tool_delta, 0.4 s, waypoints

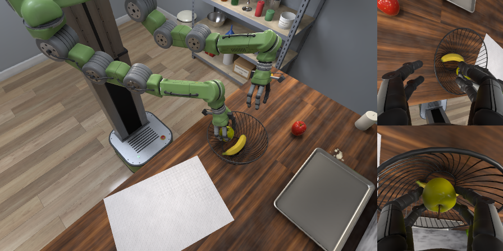R 169 822 509, 34 92 -17, 44 0 90, 57, tips 19 -38 147, 18 35 146, -18 30 146, -18 -31 146. L 299 728 609, -2 89 -45, -62 -37 -70, 69, tips 18 43 147, 18 -42 147, -18 -42 147, -18 42 147. Camera 922, -1 83 56, 100 1 0

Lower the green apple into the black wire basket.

R515500536500500500485t500512498i500482496m500486497r500516496 L490485535500500500501t500500500i500500500m500499500r500501500
